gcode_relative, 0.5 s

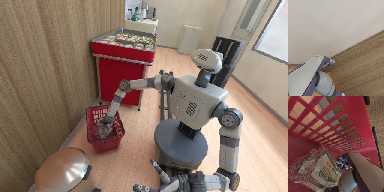R 425 -577 118, -40 -18 -90, 62 -77 -13, 61, tips 17 1 124, 21 77 126, 4 78 127, -12 80 122, -28 70 109. L 579 123 577, 30 -94 14, -95 -29 10, 96, tips 15 12 123, 21 -106 124, 4 -106 125, -13 -107 122, -28 -104 102. Base. Camera 810 271 1124, -60 -58 -55, -75 65 13

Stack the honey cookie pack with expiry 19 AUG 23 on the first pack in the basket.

T1 G91 G1 X0.0 Y0.2 Z-23.8 A0.0 B0.0 C0.0 S41.0
T1 M100 (thumb) 0.3 3.3 -0.8
T1 M100 (index) 0.1 -1.4 -0.2
T1 M100 (middle) -0.1 -0.9 -0.6
T1 M100 (ring) 0.0 -1.3 -0.8
